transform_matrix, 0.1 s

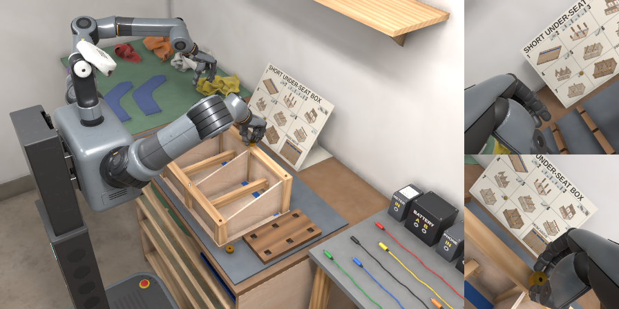R 564 -96 214, -1 0 -100, 98 17 -1, 20, tips 17 28 123, 25 63 124, 6 65 124, -14 42 56. L 600 276 275, 0 0 -100, -100 -2 0, 54, tips 17 13 122, 24 -58 126, 6 -57 124, -12 -33 68. Base. Camera -204 -1165 1196, 42 66 -62, 84 -54 1
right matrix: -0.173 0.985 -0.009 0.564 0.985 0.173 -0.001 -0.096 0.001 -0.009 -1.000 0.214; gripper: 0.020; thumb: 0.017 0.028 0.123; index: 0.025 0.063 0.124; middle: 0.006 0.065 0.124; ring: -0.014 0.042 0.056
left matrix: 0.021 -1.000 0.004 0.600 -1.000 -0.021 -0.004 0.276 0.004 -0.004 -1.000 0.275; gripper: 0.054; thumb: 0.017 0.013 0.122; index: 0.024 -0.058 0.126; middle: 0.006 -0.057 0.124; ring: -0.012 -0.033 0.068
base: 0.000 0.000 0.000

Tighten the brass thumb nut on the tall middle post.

right matrix: 0.131 0.991 -0.009 0.566 0.991 -0.131 0.002 -0.096 0.000 -0.009 -1.000 0.214; gripper: 0.005; thumb: 0.018 0.043 0.118; index: 0.024 0.056 0.122; middle: 0.006 0.057 0.121; ring: -0.013 0.042 0.056
left matrix: 0.021 -1.000 0.004 0.600 -1.000 -0.021 -0.005 0.277 0.005 -0.004 -1.000 0.275; index: 0.024 -0.057 0.126; middle: 0.006 -0.058 0.124; ring: -0.013 -0.034 0.068
